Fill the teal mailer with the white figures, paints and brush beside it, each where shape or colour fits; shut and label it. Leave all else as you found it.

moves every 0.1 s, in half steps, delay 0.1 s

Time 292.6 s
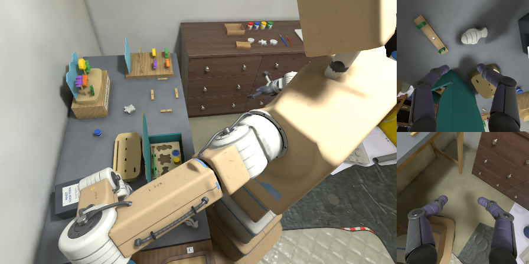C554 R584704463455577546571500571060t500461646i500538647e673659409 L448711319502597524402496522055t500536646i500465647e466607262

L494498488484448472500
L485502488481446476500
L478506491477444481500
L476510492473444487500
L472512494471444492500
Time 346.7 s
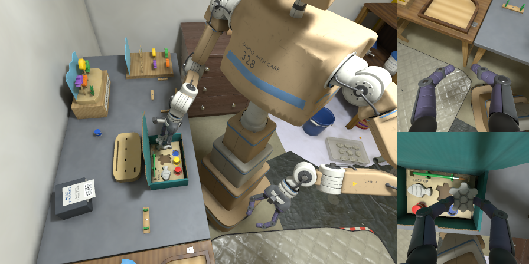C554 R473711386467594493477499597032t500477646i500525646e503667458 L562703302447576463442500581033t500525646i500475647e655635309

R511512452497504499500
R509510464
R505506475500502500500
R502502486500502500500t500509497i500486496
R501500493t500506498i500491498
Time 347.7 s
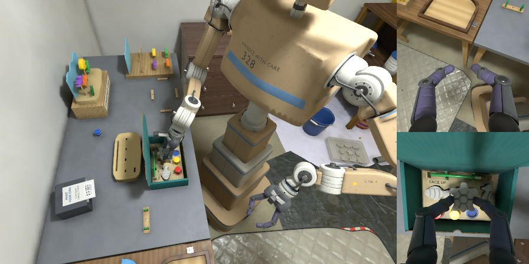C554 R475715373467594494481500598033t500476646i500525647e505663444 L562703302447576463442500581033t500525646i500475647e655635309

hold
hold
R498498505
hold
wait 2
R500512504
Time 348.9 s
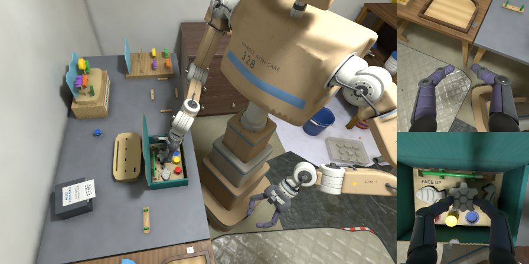C554 R475723374467594494481500598033t500476646i500525647e507664445 L562703302447576463442500581033t500525646i500475647e655635309

R499516503t500507498i500489497
R499510503t500504499i500494499
R501504502t500501500i500498500
Rt500499500i500501500
Rt500497500i500503500
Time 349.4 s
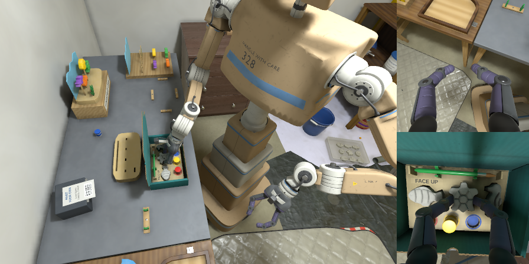C554 R474727374467594494481500598033t500476646i500525646e508664444 L562703302447576463442500581033t500525646i500475647e655635309

Rt500496500i500504500
hold
Ri500504501
Rt500497500i500504501
Ri500505501
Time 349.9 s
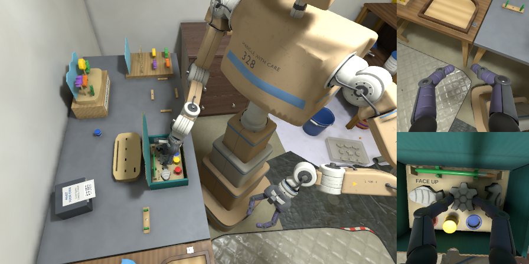C554 R474728374467594493481500598038t500472646i500527646e508664444 L562703302447576463442500581033t500525646i500475647e654635309

Rt500497500i500506501
Rt500498501
Rt500498501i500506502
Ri500506502
R501498506i500506502
R501480506
R499460507t500501500
R497440515t500501500i500498500
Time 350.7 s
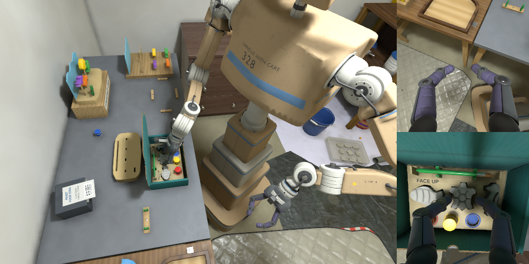C554 R475725375467594493481500598047t500470646i500533648e507664445 L562703302447576463442500581033t500525646i500475647e655635309

R493434530501502502500i500496499
R490440555i500495499
R484452578502502504500
R478464597503504505500
R474474608503506505500
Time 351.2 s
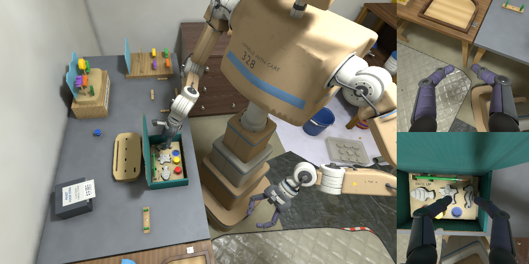C554 R472711388465593494482500598042t500471646i500529647e502666456 L562703302447576463442500581033t500525646i500475647e655635309

R467482611503506505500
R460486610503506505500
R451492602503506505500
R440498598503506505500
R430502592500506504500
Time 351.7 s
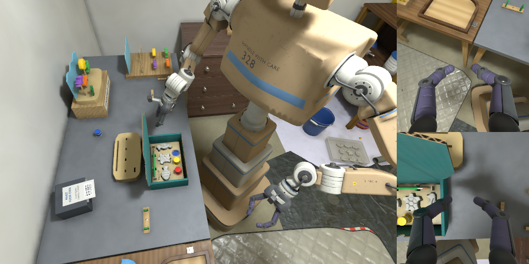C554 R461707416460592497487498599042t500471646i500529647e500665480 L562703302447576463442500581033t500525646i500475647e655635309

R423504582498506505500
R419508578498504505500
R420510568498504505500
R433512557498504505500
R449510542
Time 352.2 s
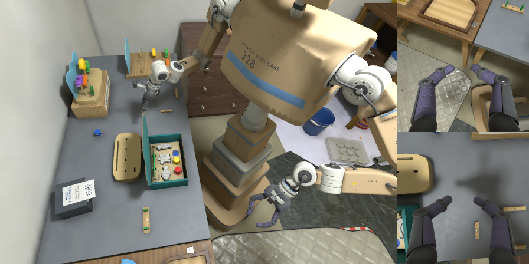C554 R440709436458591497491500600042t500471646i500529647e513669484 L562703302447576462442500581033t500525646i500475647e655635309

R472504524
hold
hold
hold
hold
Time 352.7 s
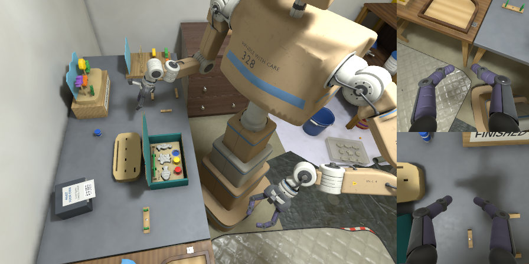C554 R435710440456590497492499600042t500471646i500529647e515671479 L562703302447576462442500581033t500525646i500475647e655635309

hold
R502500499
hold
hold
hold
B500498503
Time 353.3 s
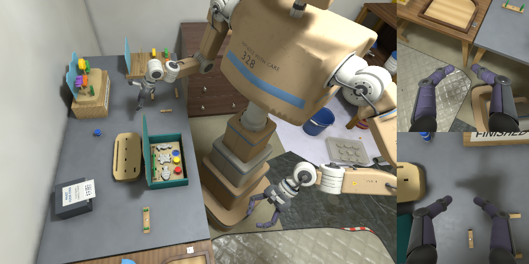C554 R435710440456590497492499600042t500471646i500529647e515671479 L562703302447576462442500581033t500525646i500475647e655635309

B499493513
B497487528
B496479542
B495473554
B495469562
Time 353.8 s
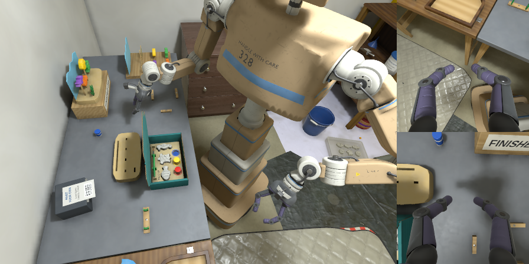C554 R431710432457590493482499598042t500471646i500529647e508671479 L570703307451576458434500575033t500525646i500475647e660635320

B495465569
B495463572
B494463574
B494464571
B495467564
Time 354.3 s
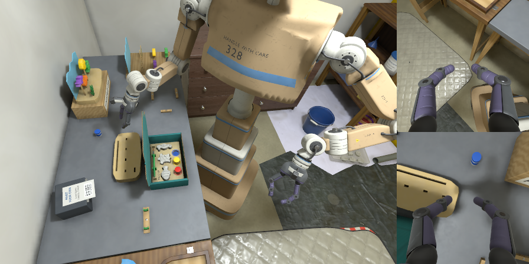C554 R421710408460590482457499590042t500471646i500529647e484671474 L588703324464576446417500556033t500525646i500475647e672635359

B496471557
B496477546
B497484532
B498492516
hold
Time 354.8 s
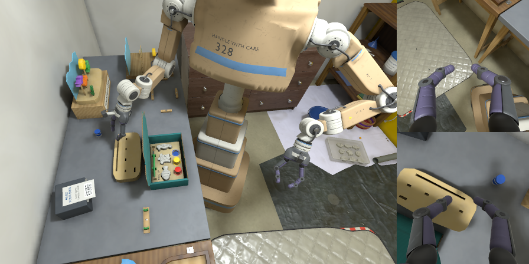C554 R418710392464590475442499582042t500471646i500529647e468671467 L597703337474576441409500541033t500525646i500475647e674635389

hold
hold
hold
hold
hold
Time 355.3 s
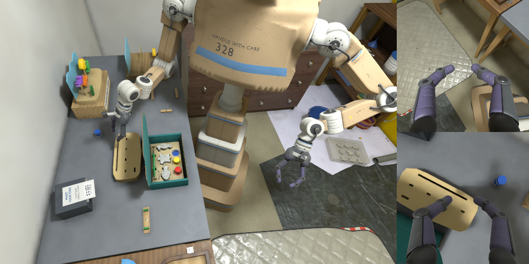C554 R419710391464590475442499582042t500471646i500529647e467671466 L598703337474576441408500540033t500525646i500475647e674635391

hold
hold
R480500513504508494500t500497500i500503500
R457502526505516488500
R438502536507522483500
R423504547510528479500
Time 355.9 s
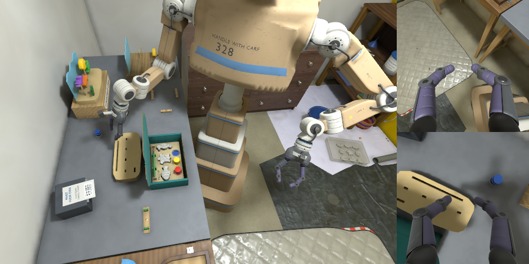C554 R414711394467592479447500585045t500469646i500531647e468671463 L598703337474576441408500540033t500525646i500475647e674635391

R418506547511528478500
R418508547510528479500
R432506539508524485500
R449502528506518490500
R471500517504510494500
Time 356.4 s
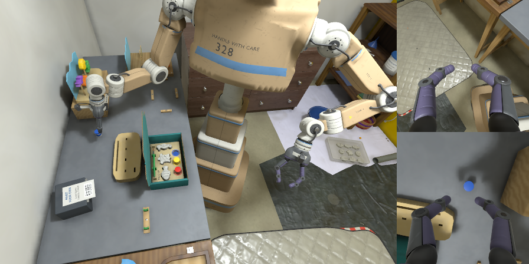C554 R394713406481598493469501595047t500468646i500532647e458666451 L598703337474576441409500540033t500525646i500475647e674635391

hold
R499496503
hold
R501498502
hold
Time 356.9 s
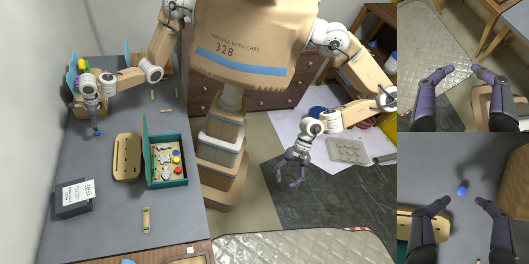C554 R391713408484599495473500596047t500468646i500532647e455664449 L598703337474576441408500540033t500525646i500475647e674635391

R501500502
R498512501
R497528499499502503500
R496538497
R496540497
R497536499
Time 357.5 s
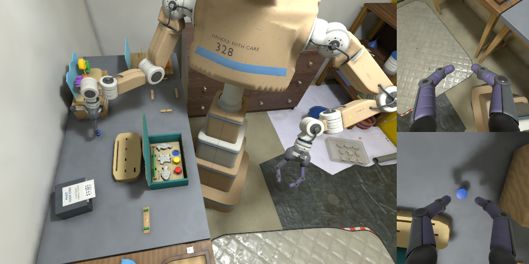C554 R390719407483598495474500596047t500468646i500532647e456664448 L598703337474576441408500540033t500525646i500475647e674635391

R497532499
R498526501
R498518501
R501508502
R501500502
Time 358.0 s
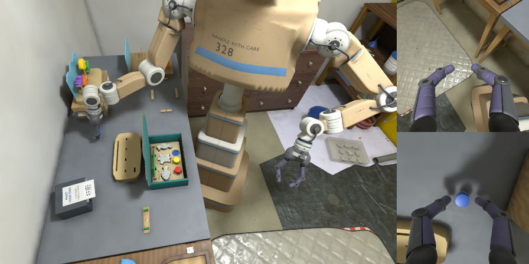C554 R389728407483598495474500596047t500468646i500532647e456664445 L598703337474576441408500540033t500525646i500475647e674635391

hold
Rt500506500i500495500
hold
R501498502t500506500i500495500
Rt500506500i500494500
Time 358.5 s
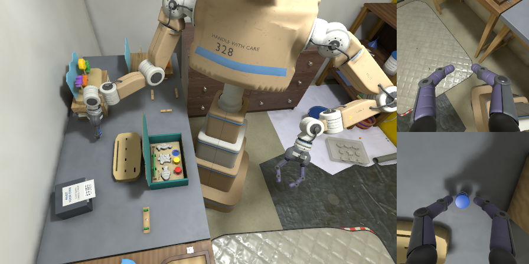C554 R389728407482598495474500596039t500473646i500528647e456664445 L598703337474576441408500540033t500525646i500475647e674635391

Rt500506500i500494500
Rt500506500i500494500
Rt500506500i500494500
Rt500506500i500494500
Rt500503500i500498500
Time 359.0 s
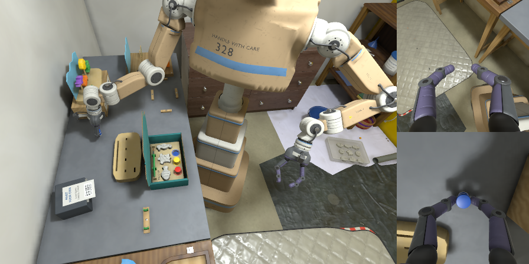C554 R389728407482598495474500596024t500481647i500521647e456664445 L598703337474576441408500540033t500525646i500475647e674635391

Rt500504498i500493498
Rt500508496i500487495
Rt500511495i500482493
hold
Rt500511496
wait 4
R499496503
hold
R499496503
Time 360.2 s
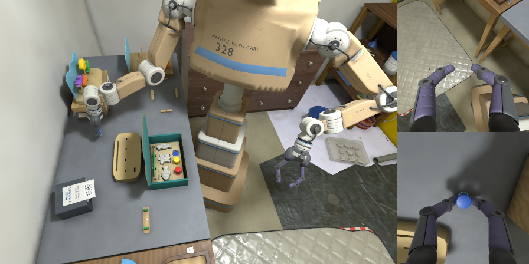C554 R389728407482598495474500596021t500483646i500520647e456664445 L598703337474576441408500540033t500525646i500475647e674635391

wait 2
R501480502
R505462504
R516454510
R531454516
R554464526501498502500
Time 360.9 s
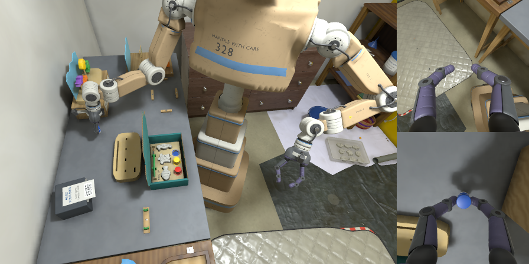C554 R390722407482598495474500596021t500483646i500520647e457665448 L598703337474576441408500540033t500525646i500475647e674635391

R574474534499498503500
R589484542499498503500
R594488544499498503500
R597490544499498503500e549510587
R600490541e546500589
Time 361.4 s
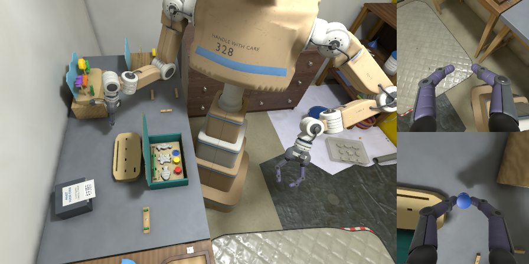C554 R410715416479598494472500596021t500483646i500520647e468671466 L598703338474576441408500540033t500525646i500475647e674635391

R596488534499496498500e532492580
R600482527498492496500e523488576
R598476515496490493500
R598474502495490491500
R597476488495488491500
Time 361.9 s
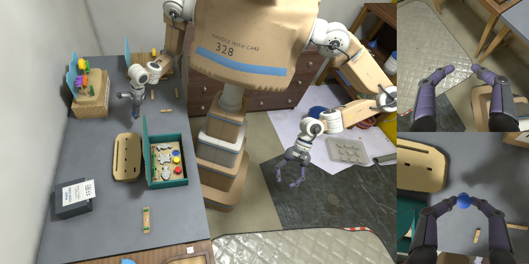C554 R437711424480598491467502594021t500483646i500520647e476669488 L598703338474576441408500540033t500525646i500475647e674635391

R593480475495488491500
R589486459495490491500
R586492444495492491500
R584496436495492491500
R582498433496492493500
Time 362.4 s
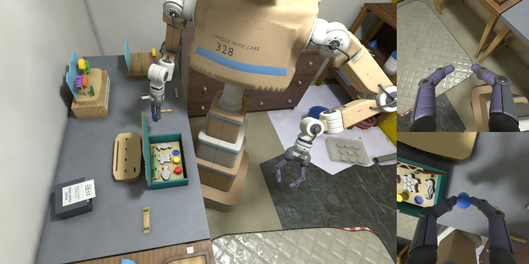C554 R462707415488598486459508591021t500483646i500520647e474668488 L598703337474576441408500540033t500525646i500475647e674635391

R575504428498492496500
R564510424503492501500
R549516425505494504500
R535518433505494506500
R525516444505496504500
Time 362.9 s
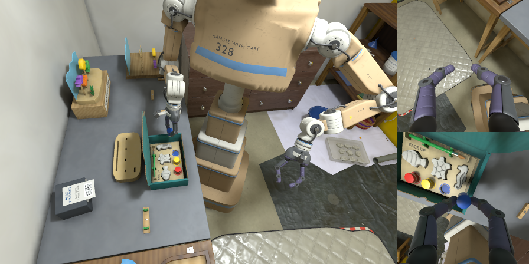C554 R480710396488598487453506588021t500483646i500520647e472672467 L598703337474576441408500540033t500525646i500475647e674635391

R519512454505496504500
R513508469502498504500
R509506478501498502500
R504502487501498502500
R503500492
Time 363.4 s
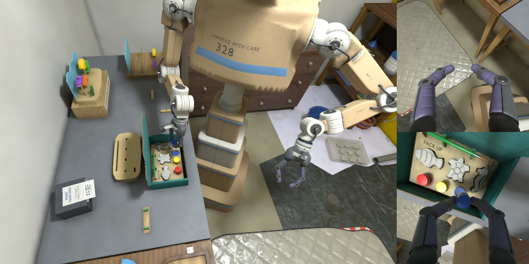C554 R485713384484598491450500587021t500483646i500520647e474671453 L598703337474576441408500540033t500525646i500475647e674635391

hold
R500498500e495498494
hold
hold
hold
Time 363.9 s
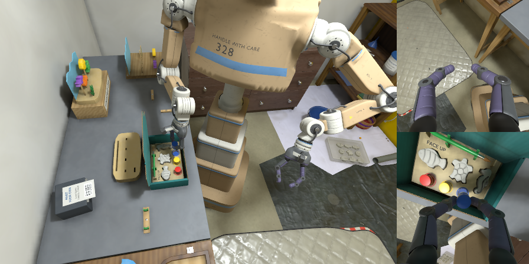C554 R486714383484598491450500586021t500483646i500520647e474670451 L598703337474576441408500540033t500525646i500475647e674635391

hold
hold
R497500504
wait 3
R498512501
R498528501500502500500
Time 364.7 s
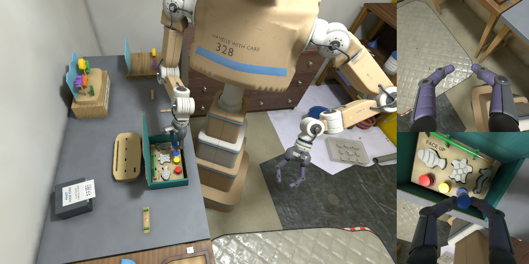C554 R485714383484598491450500586021t500483646i500520647e473670452 L598703337474576441408500540033t500525646i500475647e674635391

R501538502
R501538502
R498530501499500498500
R498522501
R499516503
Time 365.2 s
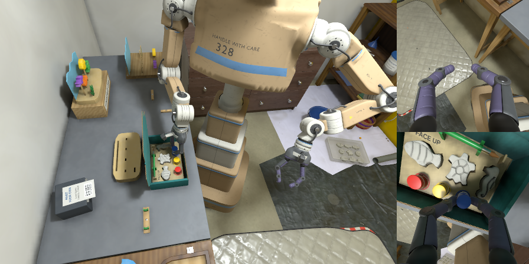C554 R485724383484598491450500587021t500483646i500520647e474671453 L598703337474576441408500540033t500525646i500475647e674635391

R499510503t500508497i500486495
R499504503t500503499i500495499
Rt500499500i500501500
Rt500497500i500503500
Rt500495500i500505500
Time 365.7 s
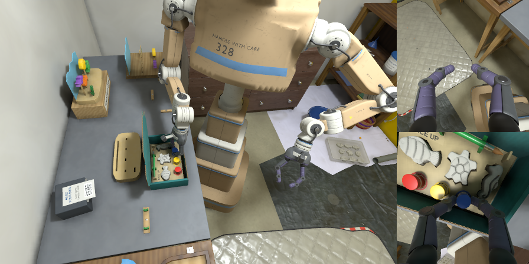C554 R485726383484598491450500587023t500481646i500521647e475671453 L598703337474576441408500540033t500525646i500475647e674635391

hold
Rt500496500
Ri500501500
hold
hold
R499478503
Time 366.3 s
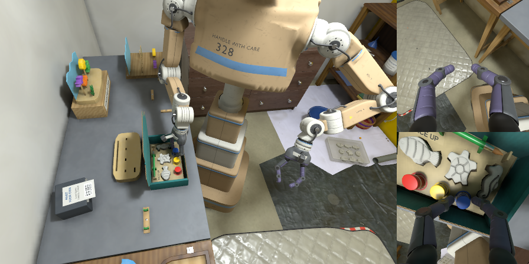C554 R485726383484598491450500587033t500475646i500525647e475671453 L598703337474576441408500540033t500525646i500475647e674635391

R499458503500498500500
R501442502496494497500
R504432500493488495500e494500501
R510434497487476493500
R513440495480466492500
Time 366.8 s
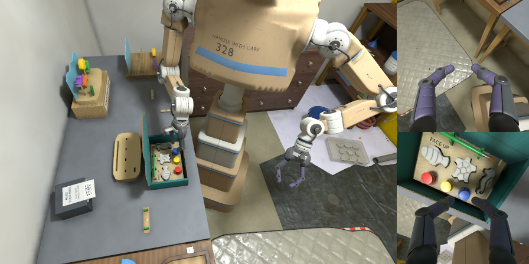C554 R486713382488598486444505583033t500475646i500525647e474671454 L598703337474576441408500540033t500525646i500475647e674635391

R516446496476462492500
R516450496472460494500
R516460496476466497500
R513470498479476499500
R506482499487486502500
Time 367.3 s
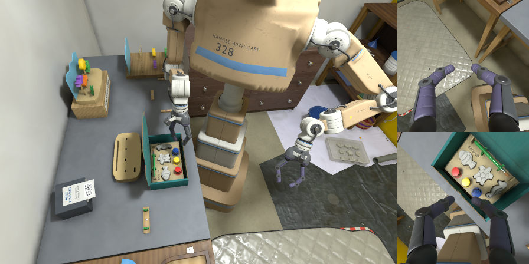C554 R491700380501593463422524557033t500475646i500525647e479673462 L598703337474576441408500540033t500525646i500475647e674635391

hold
hold
hold
hold
B500502495
B501506487
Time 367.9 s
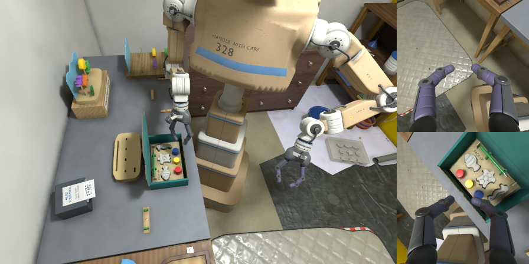C554 R492699380502592460419525553033t500475646i500525647e480673464 L598703337474576441408500540033t500525646i500475647e674635391

B502510478
B503514469
B504518460
B506521452
B506525445
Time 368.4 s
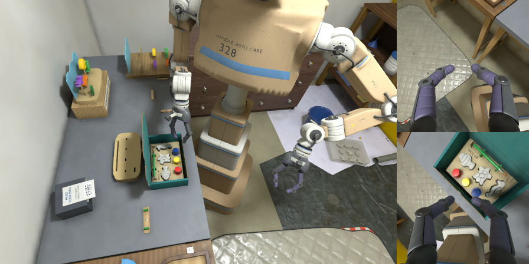C554 R491699383498592460425525561033t500475646i500525647e487673468 L592703330468576444413500549033t500525646i500475647e673635376

B507528438
B508530432
B509533426
B509534423
B509535421
